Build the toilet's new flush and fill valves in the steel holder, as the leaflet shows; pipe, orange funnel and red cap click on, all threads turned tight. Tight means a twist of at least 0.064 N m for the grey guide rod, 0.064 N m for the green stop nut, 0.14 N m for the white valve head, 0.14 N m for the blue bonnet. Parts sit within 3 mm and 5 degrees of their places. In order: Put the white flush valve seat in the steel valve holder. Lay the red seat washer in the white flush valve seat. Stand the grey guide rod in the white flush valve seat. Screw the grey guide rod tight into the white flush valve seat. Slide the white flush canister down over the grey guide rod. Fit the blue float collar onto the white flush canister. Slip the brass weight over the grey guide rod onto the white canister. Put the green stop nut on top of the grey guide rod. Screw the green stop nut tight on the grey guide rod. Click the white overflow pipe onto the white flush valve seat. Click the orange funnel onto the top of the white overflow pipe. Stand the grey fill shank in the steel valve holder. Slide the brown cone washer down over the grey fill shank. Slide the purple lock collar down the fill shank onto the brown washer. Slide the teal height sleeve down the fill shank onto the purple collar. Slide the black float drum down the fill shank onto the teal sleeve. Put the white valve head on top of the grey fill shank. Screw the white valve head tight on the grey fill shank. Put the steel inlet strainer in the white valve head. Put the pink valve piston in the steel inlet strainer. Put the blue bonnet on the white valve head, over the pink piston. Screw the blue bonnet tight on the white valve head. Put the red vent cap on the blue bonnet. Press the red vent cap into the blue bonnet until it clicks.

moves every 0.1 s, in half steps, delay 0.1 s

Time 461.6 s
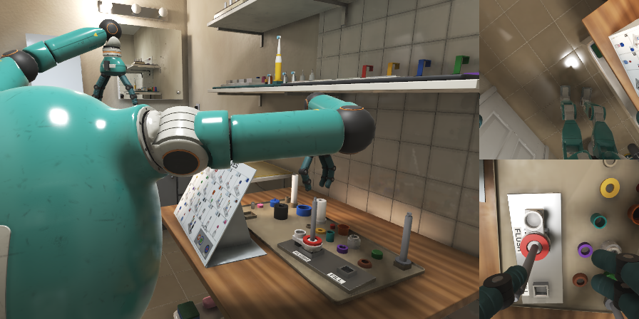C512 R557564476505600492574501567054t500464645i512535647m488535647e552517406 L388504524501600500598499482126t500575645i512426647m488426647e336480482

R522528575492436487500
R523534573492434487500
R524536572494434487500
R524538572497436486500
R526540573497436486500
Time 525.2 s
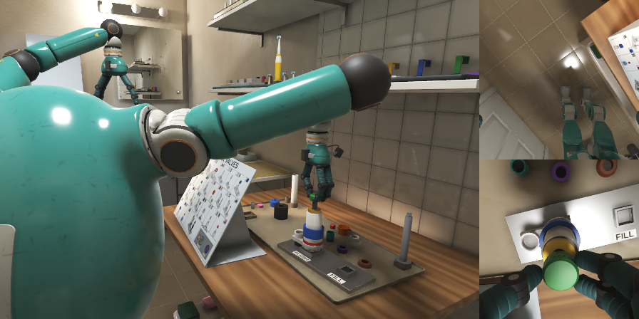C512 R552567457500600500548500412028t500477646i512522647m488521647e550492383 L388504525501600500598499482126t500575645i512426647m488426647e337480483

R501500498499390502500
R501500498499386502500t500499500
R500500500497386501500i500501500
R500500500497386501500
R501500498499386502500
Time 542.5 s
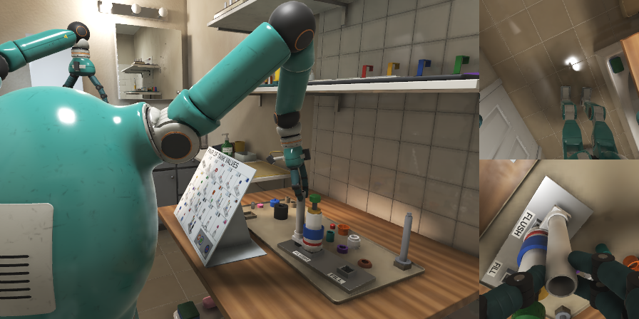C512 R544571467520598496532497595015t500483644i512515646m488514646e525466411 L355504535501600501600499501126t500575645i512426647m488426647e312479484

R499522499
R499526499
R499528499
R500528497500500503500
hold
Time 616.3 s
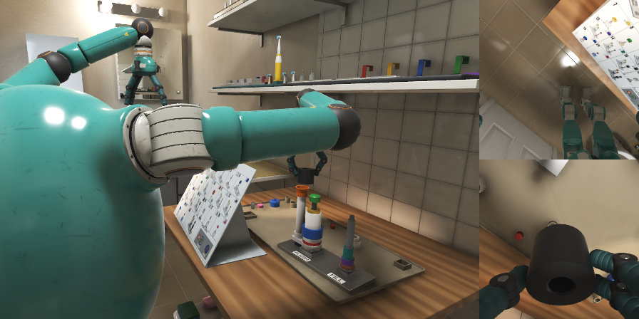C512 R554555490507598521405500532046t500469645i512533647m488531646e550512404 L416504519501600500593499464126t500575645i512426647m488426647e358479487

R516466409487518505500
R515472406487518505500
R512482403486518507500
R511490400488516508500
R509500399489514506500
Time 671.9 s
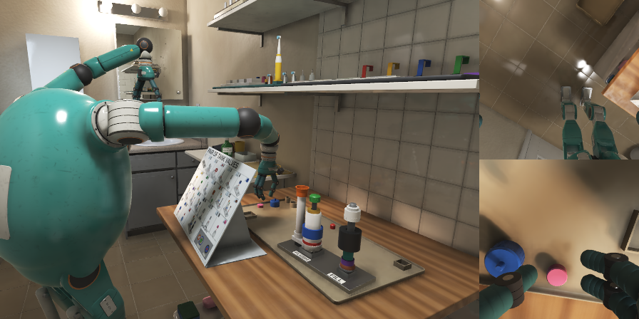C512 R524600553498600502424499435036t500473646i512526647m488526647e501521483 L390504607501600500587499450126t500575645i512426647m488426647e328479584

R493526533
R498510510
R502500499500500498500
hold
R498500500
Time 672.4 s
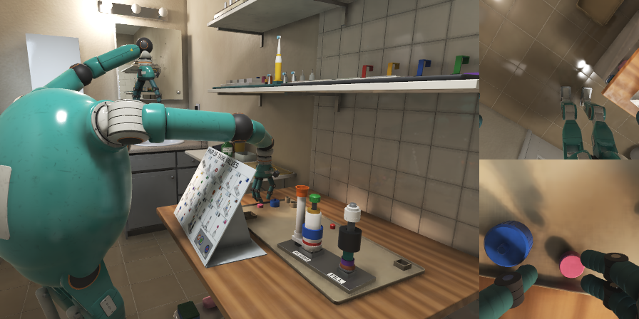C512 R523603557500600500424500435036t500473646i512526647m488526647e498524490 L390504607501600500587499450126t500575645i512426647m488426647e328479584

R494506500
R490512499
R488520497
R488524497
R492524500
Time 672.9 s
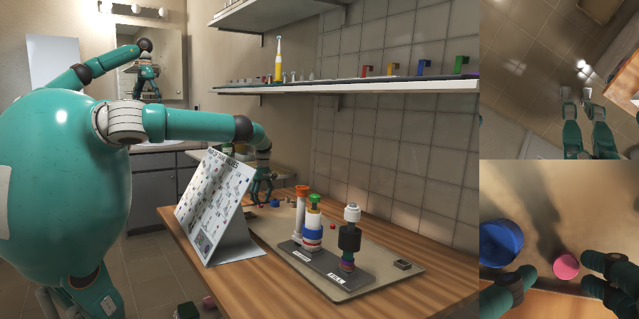C512 R521607557500600500424500435036t500473646i512526647m488526647e498525489 L390504607501600500587499450126t500575645i512426647m488426647e328479584

R498518501e497504505
R500510500e497500503
Re500498500
hold
hold
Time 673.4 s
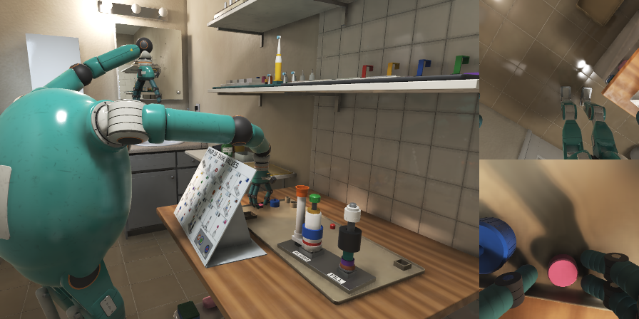C512 R520609557500600500424500435036t500473646i512526647m488526646e498526490 L390504607501600500587499450126t500575645i512426647m488426647e328479584

Rt500505500i500495500m500496500
Rt500506500i500494500m500495500
hold
Rt500506500i500494500m500495500
Rt500506500i500494500m500495500
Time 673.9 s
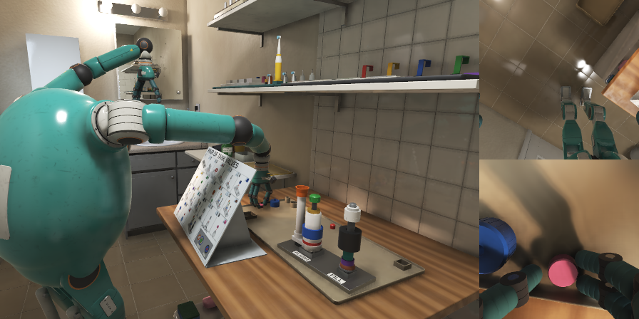C512 R521609557500600500424500435024t500478646i512519647m488520646e498526490 L390504607501600500587499450126t500575645i512426647m488426647e328479584

Rt500506499i500494499m500495500
Rt500507499i500494499m500495500
Rt500502499i500499500m500498500
Rt500505498i500497499m500498499
Rt500508497i500495498m500496498
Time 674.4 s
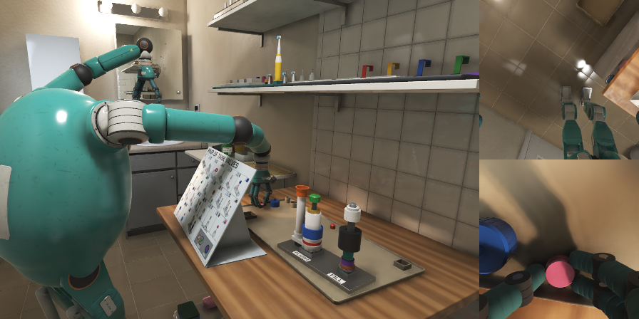C512 R521609557500600500424500435019t500480646i512516647m488517647e498526489 L390504607501600500587499450126t500575645i512426647m488426647e328479584

hold
R500498500i500495498
R500492498
R505474489
R510458478m500496499
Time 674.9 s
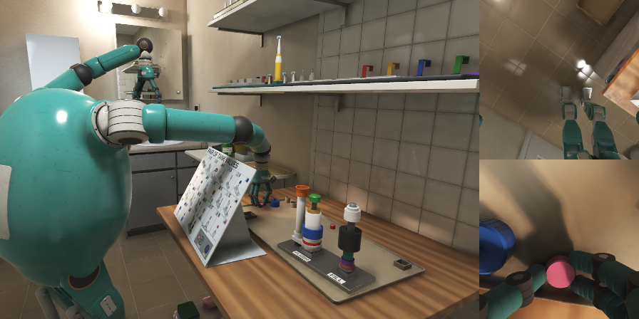C512 R521607556500600500424500434018t500481646i512516647m488517646e499524488 L390504607501600500587499450126t500575645i512426647m488426647e328479584

R516448461
R520442445
R525438434
R528438431
R529438429500502502500e512454429
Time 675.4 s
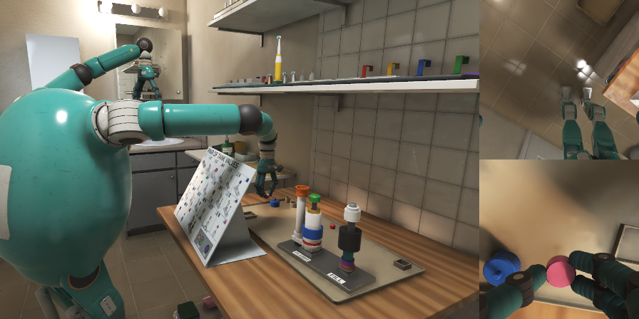C512 R527591541501600500424500435018t500482646i512516647m488517646e505513471 L390504607501600500587499450126t500575645i512426647m488426647e328479584

R529440427500506502500
R532444424500516500500
R530448423500526500500
R530448423500532500500
R533448420500538500500
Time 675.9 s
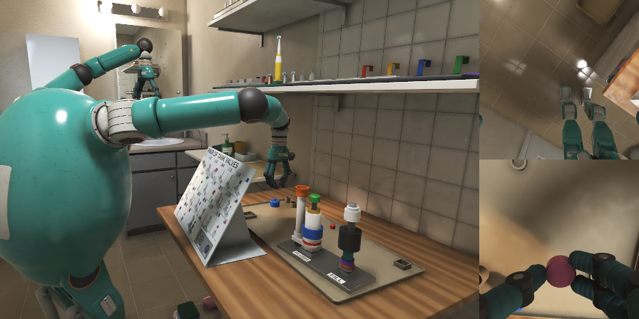C512 R536575520501600501414501449018t500482646i512516647m488517646e506503451 L390504607501600500587499450126t500575645i512426647m488426647e328479584

R533452418500542500500
R532456417500544502500
R533458418498546501500
R534460416498548500500
R534464414500550500500
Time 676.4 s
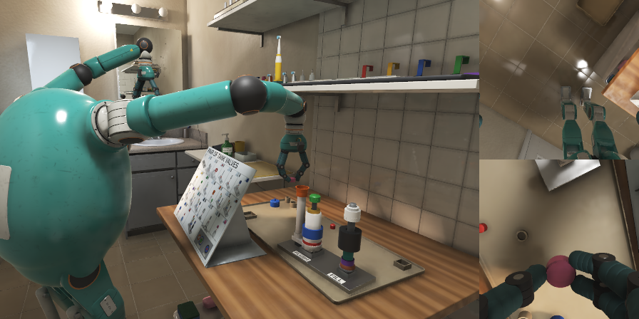C512 R545563497500600500401500490018t500482646i512516647m488517646e503497435 L390504607501600500587499450126t500575645i512426647m488426647e328479584

R533466411500550500500
R533470413500548500500
R535472412498548500500
R534476409498546500500
R534480409500544500500
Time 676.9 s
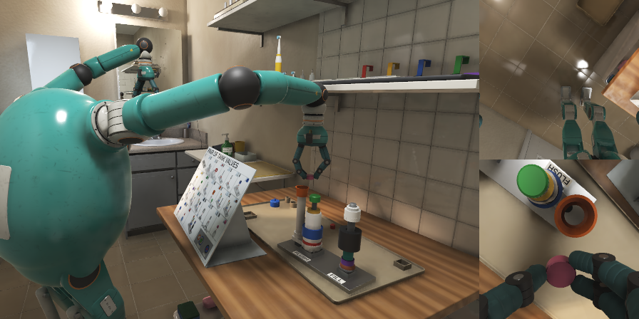C512 R556554470500600500408500540018t500482646i512516647m488517646e498494423 L390504607501600500587499450126t500575645i512426647m488426647e328479584

R534486408500538500500
R532490407498530500500
R532498407498516500500
R532504409
R527510418
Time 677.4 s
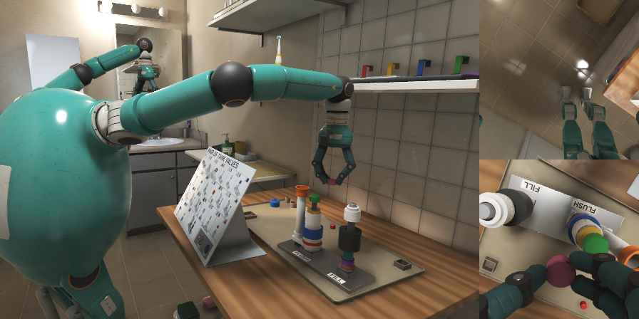C512 R565553444500600500417500556018t500482646i512516647m488517646e495493417 L390504607501600500587499450126t500575645i512426647m488426647e328479584

R521514433
R512510462
R503504486500500500500
hold
hold
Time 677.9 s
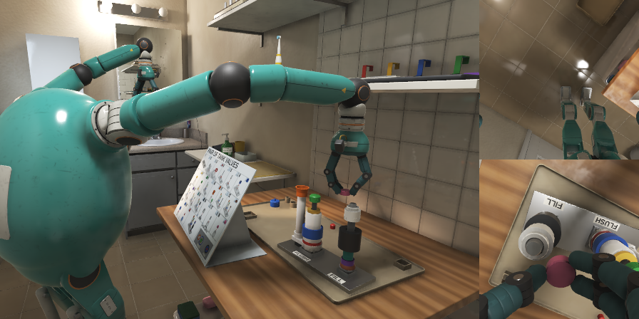C512 R567555437500600500417500556018t500482646i512516647m488517646e495493416 L390504607501600500587499450126t500575645i512426647m488426647e328479584

R504502491502500500500
R509504480504500501500
R514510470504500501500
R517514467503500503500
R512516478
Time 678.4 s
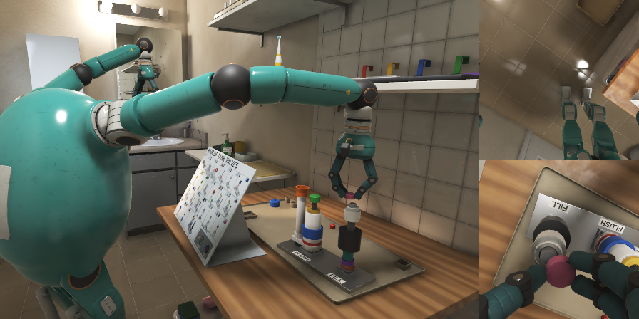C512 R570557431499600503417497556018t500482646i512516647m488517646e496495419 L390504607501600500587499450126t500575645i512426647m488426647e328479584

R504518493
R498516500
R500510500
R500504500
hold
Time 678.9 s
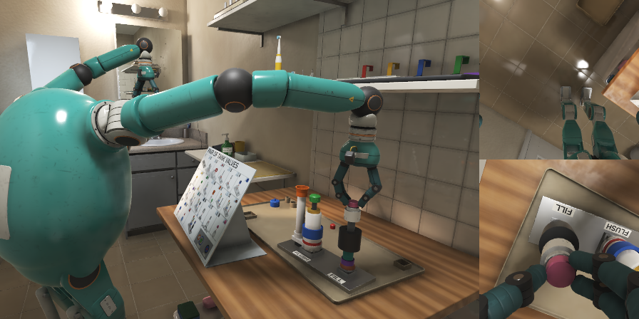C512 R570561430498600503417497556018t500482646i512516647m488517646e497496419 L390504607501600500587499450126t500575645i512426647m488426647e328479584

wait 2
Rt500503499i500497499m500497499
R500498500t500499500i500499500m500499500
Rt500498500i500502500m500502500
R500496500t500498500i500503500m500503500
R500492500t500497500i500504500m500505500
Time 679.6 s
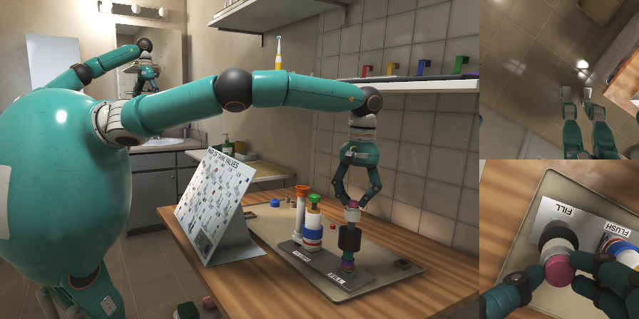C512 R570560430498600503417497556022t500479646i512518647m488518646e497496419 L390504607501600500587499450126t500575645i512426647m488426647e328479584

R502488500t500493500i500509500m500508500
R503482511502500499500t500487500i500514500m500513500
R506478526
R506488551502502499500
R503504575503504497500
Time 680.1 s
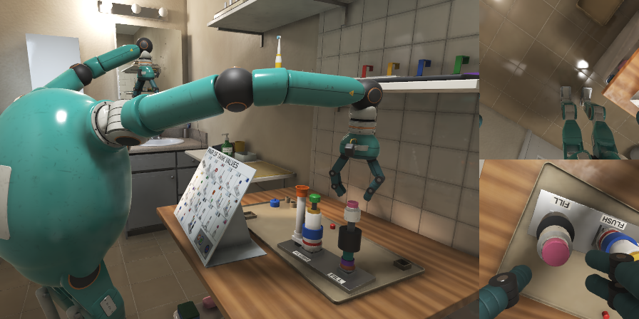C512 R571556436499600505417497556048t500466646i512532647m488532647e498496421 L390504607501600500587499450126t500575645i512426647m488426647e328479584

R498518590503506497500
R493526593503506497500
R491532593503506497500
R489534592505506497500e509502523 Le500500500
R486538594503506497500
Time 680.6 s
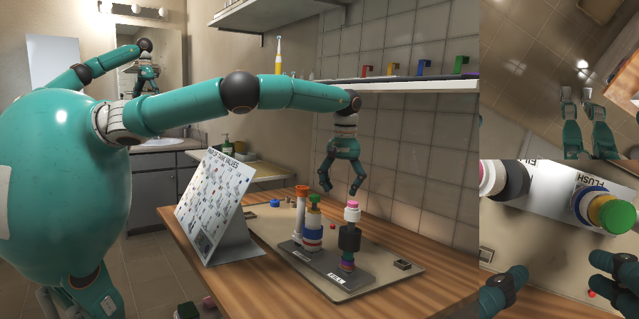C512 R569564465503600508421498561050t500466646i512533647m488533646e500497426 L390504607501600500587499450126t500575645i512426647m488426647e328479584

R484536593503506497500
R483538589502506499500
R483538591502506499500
R483540591501506496500
R481540590501504496500
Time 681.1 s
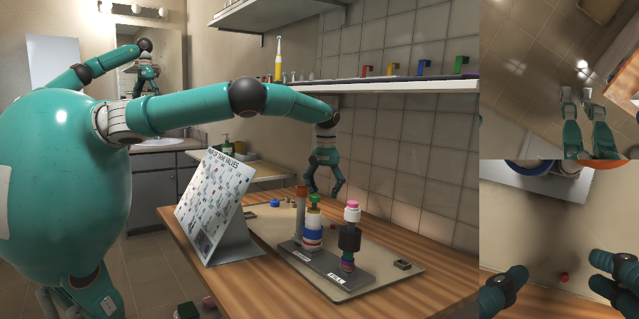C512 R564574487505599508424499565050t500466646i512533647m488533646e504500436 L390504607501600500587499450126t500575645i512426647m488426647e328479584

R479538590502504499500
R479538590502506499500e512516559
R480538588500506498500
R477536589500506498500
R475538589500506498500
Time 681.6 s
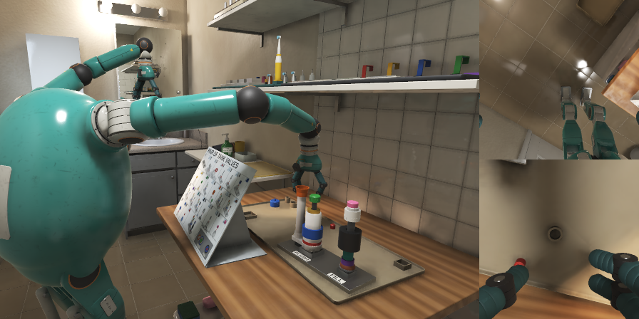C512 R557585515507599509428499569050t500466646i512533647m488533646e506506452 L390504607501600500587499450126t500575645i512426647m488426647e328479584

R475534591500504498500
R473532590500504500500
R471532590500506500500
R469532589500506498500e486522579
R467528589500504498500
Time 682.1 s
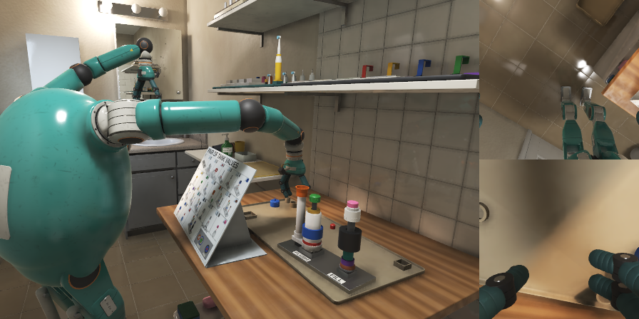C512 R550593537508599508431500573050t500466646i512533647m488533646e505513473 L390504607501600500587499450126t500575645i512426647m488426647e328479584

R463522590500504500500
R461518587498506500500
R461510579498504500500
R465504563500504500500
R479500534500502500500
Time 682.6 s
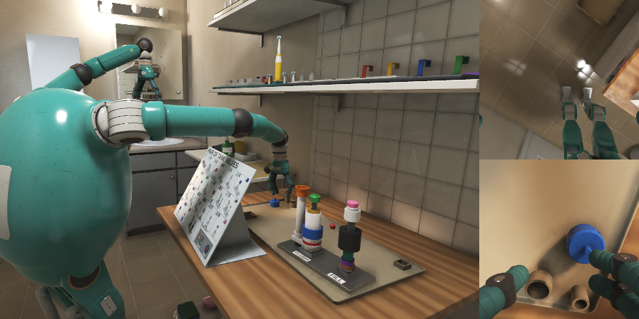C512 R539597560508599507435500576050t500466646i512533647m488533646e496520493 L390504607501600500587499450126t500575645i512426647m488426647e328479584

R493500511
hold
hold
hold
hold
R496498499500470500500
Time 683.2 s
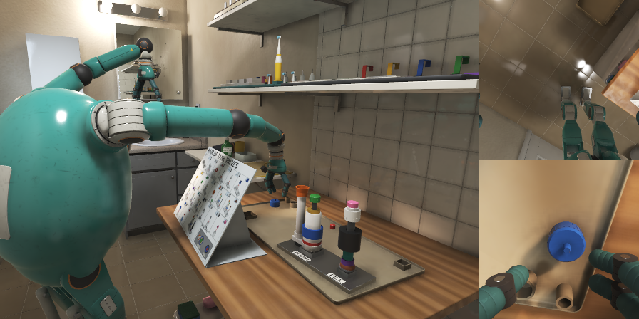C512 R539597560508599507434500575050t500466646i512533647m488533646e495521494 L390504607501600500587499450126t500575645i512426647m488426647e328479584

R492498500500442500500
R490498499500432502500e507494489
R490498499500436502500e504496493
R494498500500460500500e503498495
R498498500500486500500
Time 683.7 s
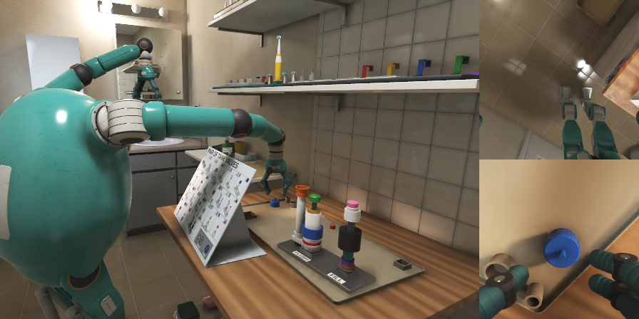C512 R536596560504599510406500533050t500466646i512533647m488533646e497520492 L390504607501600500587499450126t500575645i512426647m488426647e328479584

hold
hold
R500512500
R500526500
R498540500
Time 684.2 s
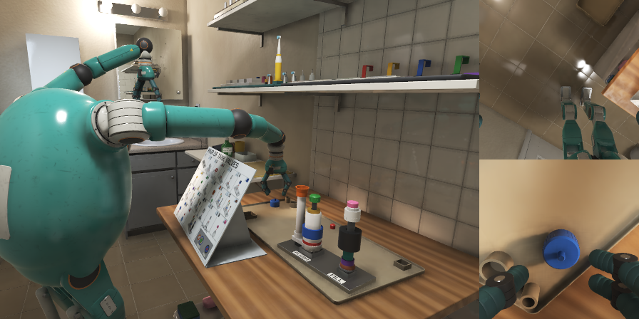C512 R536599560503599510405500532050t500466646i512533647m488533646e497522492 L390504607501600500587499450126t500575645i512426647m488426647e328479584

R500544500
R500540500
R500530500
R500516500
R500504500
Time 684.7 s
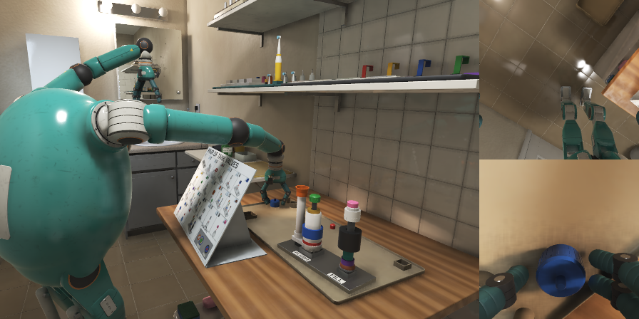C512 R536608560503599510405500532050t500466646i512533647m488533646e495528494 L390504607501600500587499450126t500575645i512426647m488426647e328479584

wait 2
Rt500505500i500496500m500496500
Ri500495500m500495500
Rt500506500i500495500m500495500
Rt500506500i500495500m500495500
Rt500506500i500495500m500495500
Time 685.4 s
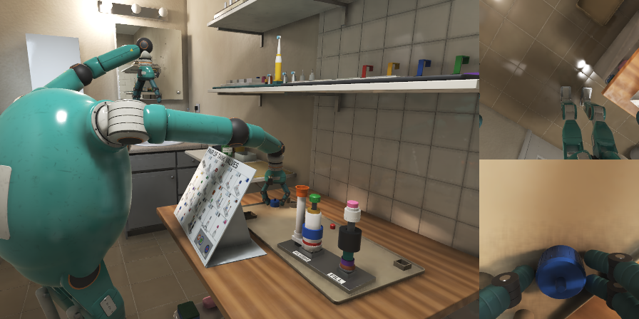C512 R536608560504599510405500532037t500473646i512527647m488527647e495528494 L390504607501600500587499450126t500575645i512426647m488426647e328479584

Rt500506500i500495500m500495500
Rt500501500i500495500m500499500
Rt500504498i500498499m500498499
Rt500509497i500494498m500494498
Rt500514496i500492498m500491498
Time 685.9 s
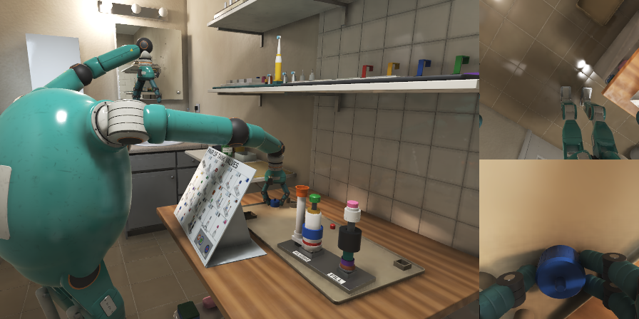C512 R536608560504599510405500532033t500475645i512525647m488525646e495528494 L390504607501600500587499450126t500575645i512426647m488426647e328479584

Rt500510497i500493498m500493498
R500496500
R500488500m500492498
R500468500i500492498
R500448500
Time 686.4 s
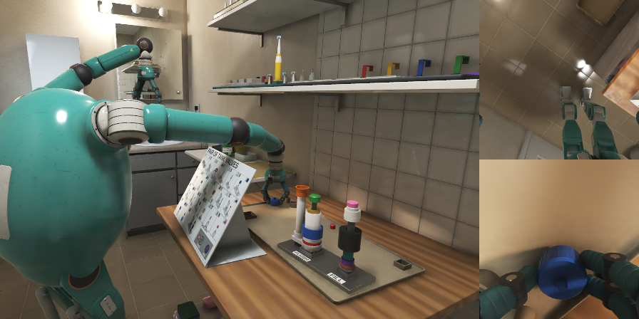C512 R536603560504599510405500532032t500476645i512525647m488525646e496525493 L390504607501600500587499450126t500575645i512426647m488426647e328479584

R500424500t500510497
R500408500e510442486
R500408500t500511497m500491498e505442489
R500424500i500491498
R498458500
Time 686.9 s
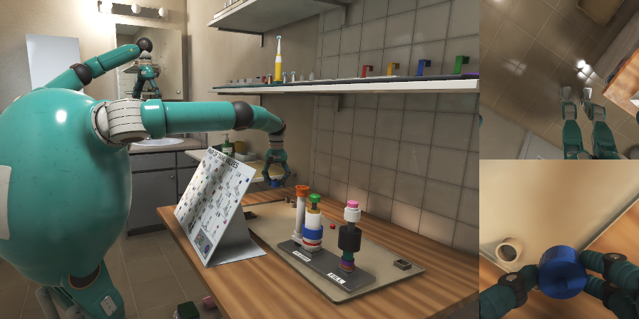C512 R536583560504599510405500532032t500476645i512525647m488525646e498512489 L390504607501600500587499450126t500575645i512426647m488426647e328479584

hold
R500500500t500512496i500491497
hold
Ri500490497m500490497 B500499500
B497496498
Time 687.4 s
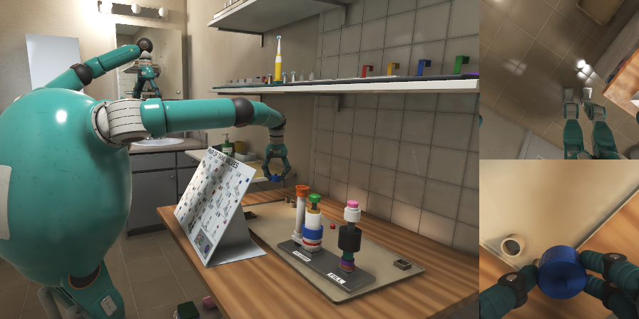C512 R536581560504599510405500532032t500476645i512524646m488525646e498511489 L391504607501600500587499450126t500575645i512426647m488426647e328479584

Rt500513496 B493490495
B488483492
B484477489
B481473486
B479469485
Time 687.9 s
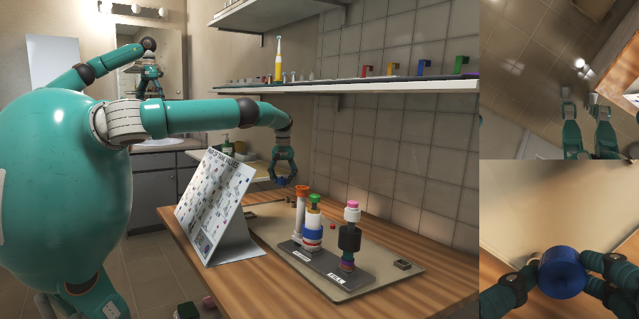C512 R545581540504599510407500536032t500476645i512524646m488525646e504511474 L402504593501600500585499447126t500575645i512426647m488426647e336479575

B477468484
B477468484
B479469485
B481472487
B484477489
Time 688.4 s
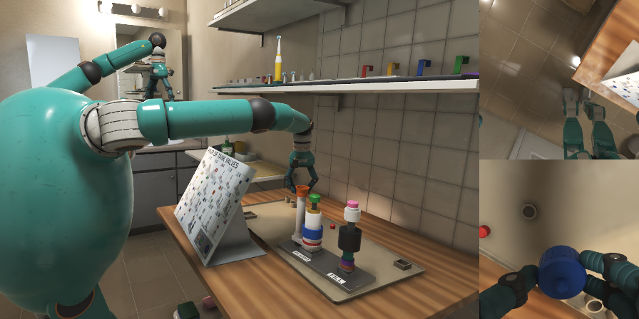C512 R557581512504599510409500541032t500476645i512524646m488525646e512511447 L417504572501600500582500442126t500575645i512426647m488426647e351479557

B488483491
B492489494
B497495497
B499496499
B497492498
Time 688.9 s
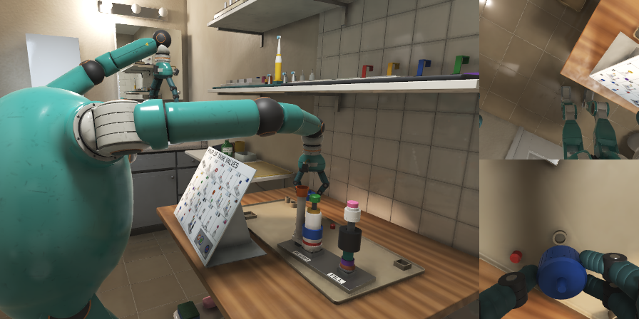C512 R560581504505599510410500543032t500476645i512524646m488525646e515511438 L421504567501600500581499441126t500575645i512426647m488426647e356479551

B495485496
B493478494
B491473493
B489469492
B489467491
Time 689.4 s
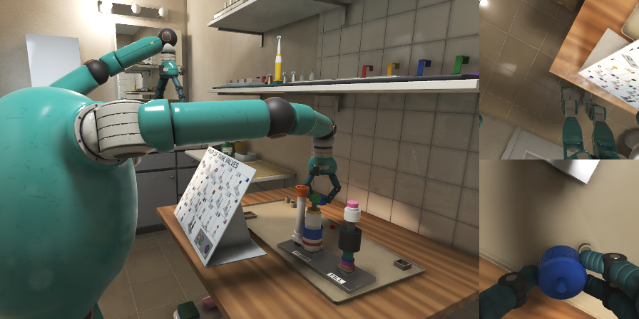C512 R569581490505599509411500545032t500476645i512524646m488525646e522511424 L431504556501600500579499439126t500575645i512426647m488426647e366479541

B489466491
B488467491
B489468491
B490471492
B491474493
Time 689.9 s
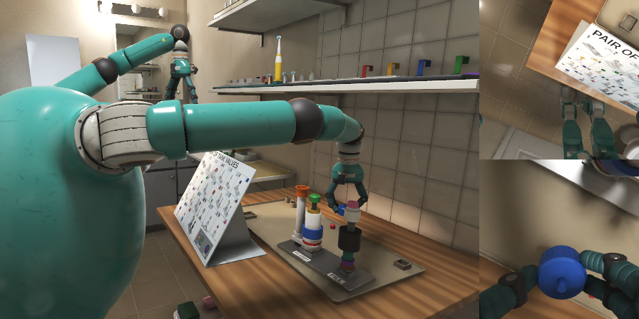C512 R582581466505599509412500548032t500476645i512524646m488525646e532511404 L447504537501600500577500436126t500575645i512426647m488426647e380479526

B493479494
B495485496
B497491498
hold
hold
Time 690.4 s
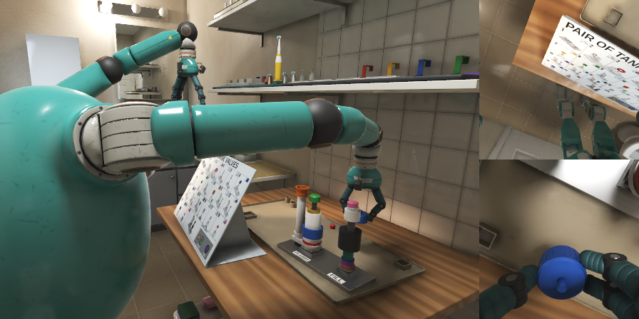C512 R586581458505599509413500549032t500476645i512524646m488525646e536511396 L452504531501600500576500435126t500575645i512426647m488426647e386479520

R484478493500490500500 B500500500
R471456480502478498500
R468436468504464498500
R466430464504450500500
R470430466502440500500
